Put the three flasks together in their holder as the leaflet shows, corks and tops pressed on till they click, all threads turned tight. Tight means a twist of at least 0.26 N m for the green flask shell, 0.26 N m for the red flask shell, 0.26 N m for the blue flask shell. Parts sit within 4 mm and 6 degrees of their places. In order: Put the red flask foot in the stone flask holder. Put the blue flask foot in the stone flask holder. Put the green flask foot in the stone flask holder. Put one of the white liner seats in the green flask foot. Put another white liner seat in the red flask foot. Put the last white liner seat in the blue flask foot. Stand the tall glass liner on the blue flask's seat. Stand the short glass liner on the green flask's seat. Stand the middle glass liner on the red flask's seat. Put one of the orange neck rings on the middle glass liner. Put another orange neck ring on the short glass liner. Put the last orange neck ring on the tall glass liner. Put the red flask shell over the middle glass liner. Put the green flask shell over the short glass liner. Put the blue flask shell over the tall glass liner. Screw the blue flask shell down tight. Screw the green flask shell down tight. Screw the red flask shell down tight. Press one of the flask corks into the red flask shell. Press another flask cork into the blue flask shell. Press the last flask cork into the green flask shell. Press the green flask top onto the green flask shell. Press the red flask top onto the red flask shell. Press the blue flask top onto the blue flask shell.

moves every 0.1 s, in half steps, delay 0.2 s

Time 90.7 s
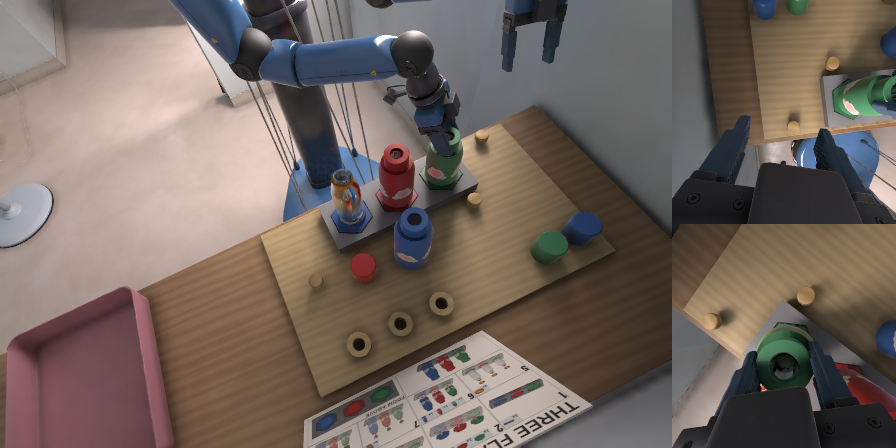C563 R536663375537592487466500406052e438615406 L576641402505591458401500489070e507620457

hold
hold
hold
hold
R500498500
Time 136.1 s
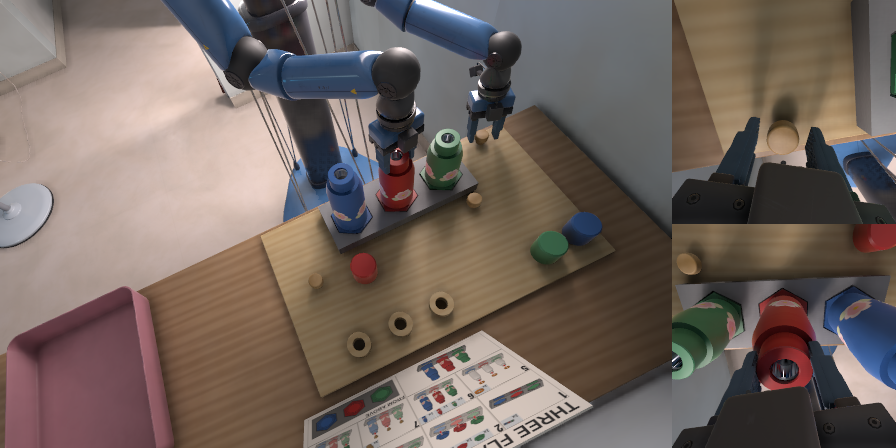C563 R506659363500600501409500458052e436614400 L565697402500599483400500496051e503620459

R497500500499618502500
R498500499500618500500
R498500499500618500500
R500500500499618502500
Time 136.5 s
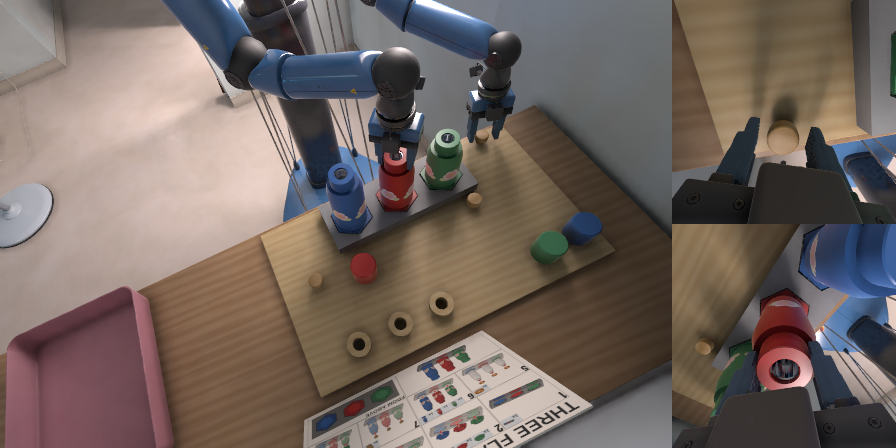C563 R506659364500600500411500545052e436614400 L565697402500599483400500496051e503620459

R500500500499620502500
R500500500500620500500
R498500499500598500500
R498500499500560500500
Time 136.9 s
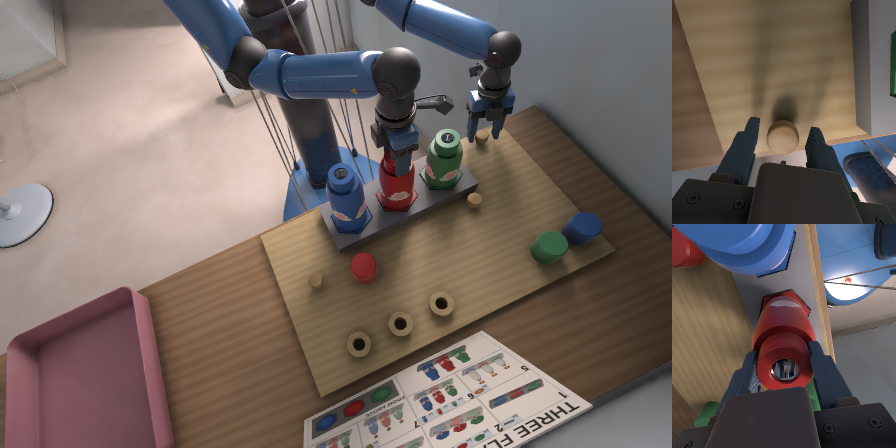C563 R506659364500600500479500598052e436614400 L565697402500599483400500496051e503620459

R498500499500530500500
hold
hold
hold
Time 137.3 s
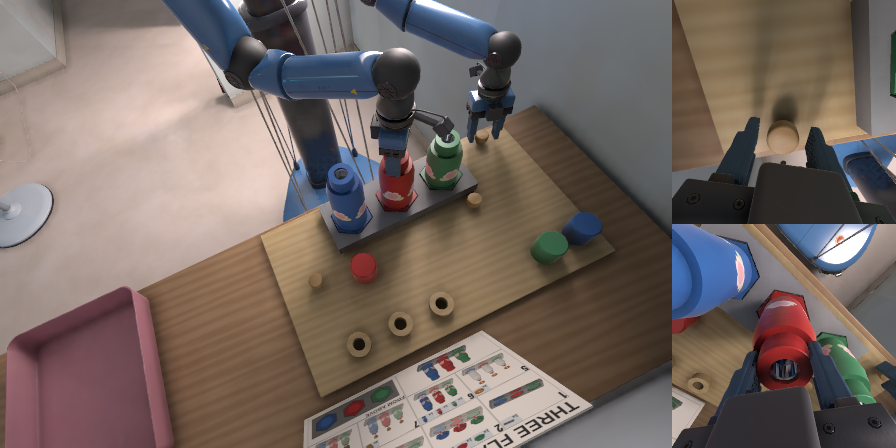C563 R506659364500600500527500596052e436614400 L565697402500599483400500496051e503620459

hold
R500500500500502500521
hold
hold
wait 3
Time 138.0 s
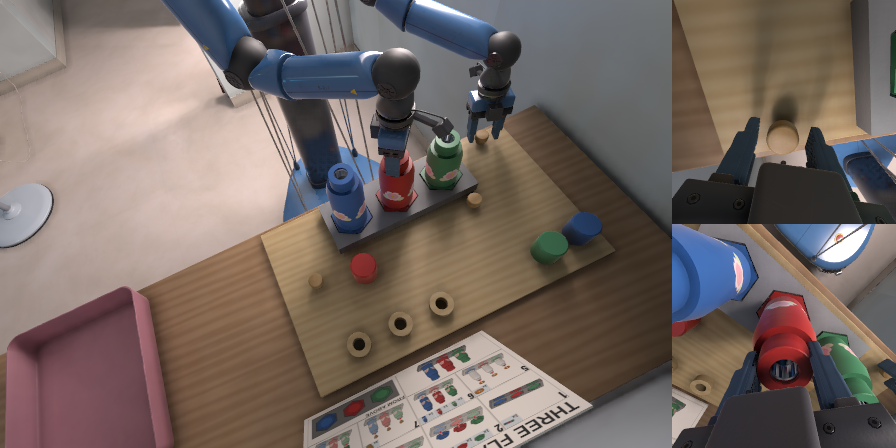C563 R506659364500600500529500596059e436614400 L565697402501599483400500496051e503620459

R500500500500486500500
R500500500500458500500
R500498500500430500500
R500498500500406500500
